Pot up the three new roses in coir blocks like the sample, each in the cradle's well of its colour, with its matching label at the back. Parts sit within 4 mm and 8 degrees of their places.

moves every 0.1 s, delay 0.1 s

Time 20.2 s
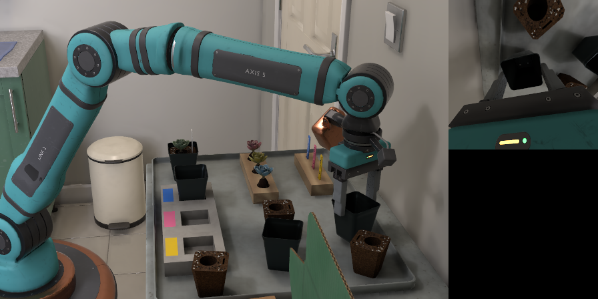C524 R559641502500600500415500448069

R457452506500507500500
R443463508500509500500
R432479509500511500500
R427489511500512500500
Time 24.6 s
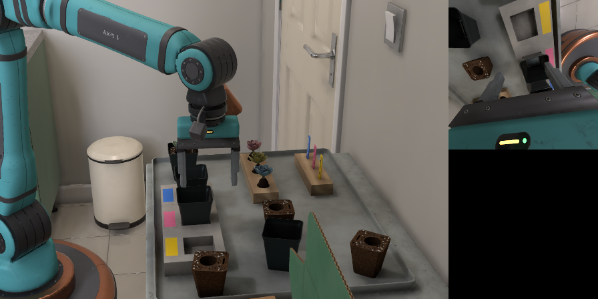C524 R492632505499600500400499496085

R557499459500513500500
R557503459500512500500
R554510461499511499500
R549517464499510499500
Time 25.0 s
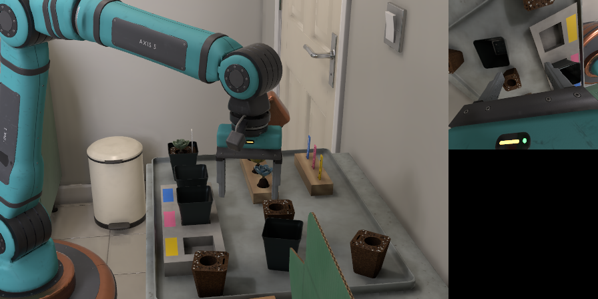C524 R511632492499600500401499510085

R536522473499508499500
R522523483
R510516492
hold
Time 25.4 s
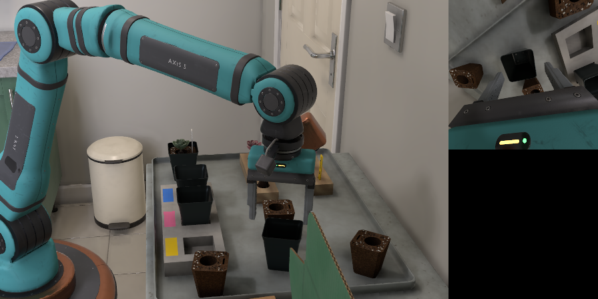C524 R522639483499600500402499519085

hold
R499499501500501500500
R499499501
hold
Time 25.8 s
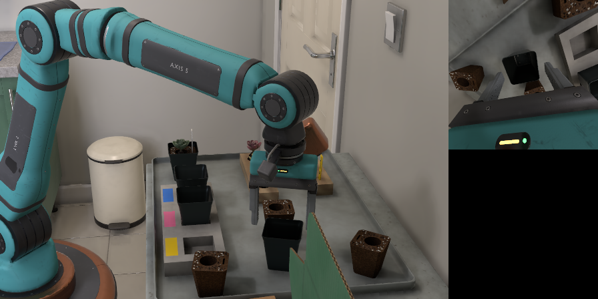C524 R523640482500600500402500519085

hold
R500499501
R501501501
R502504501500499499500
R502505501
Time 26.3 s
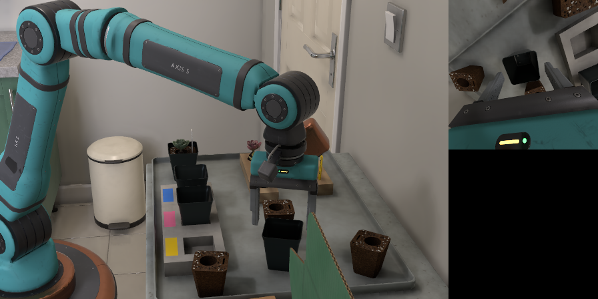C524 R523641482499600500402499520085

R500506501
R499506501500500500500
R499506501
R499506501
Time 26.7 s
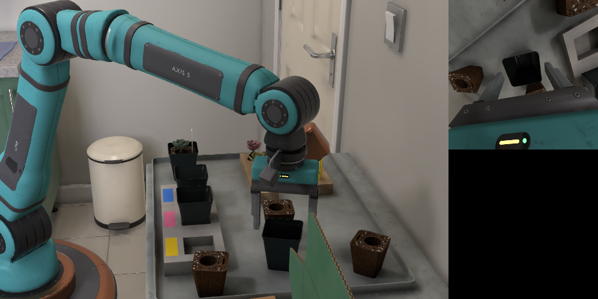C524 R524643483500600500402500519085

R499506501
R499505501
hold
hold
